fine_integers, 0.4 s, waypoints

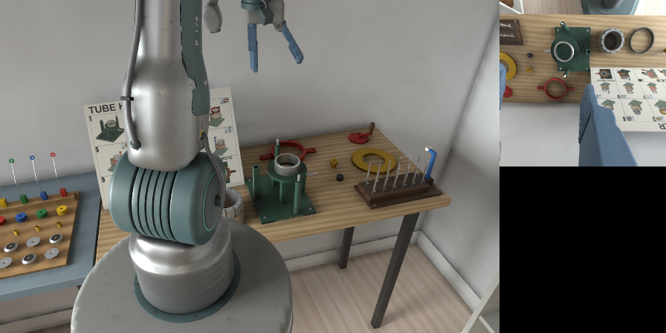R 514 -107 395, 0 0 -100, 0 100 0, 90. Base. Camera -341 -125 727, 80 4 -60, 3 -100 -3
51382,-10699,39477,-1,-31399,35,8999,0,0,0

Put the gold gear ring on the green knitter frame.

51400,-10847,39442,0,-31406,-6,9000,511,-6312,0
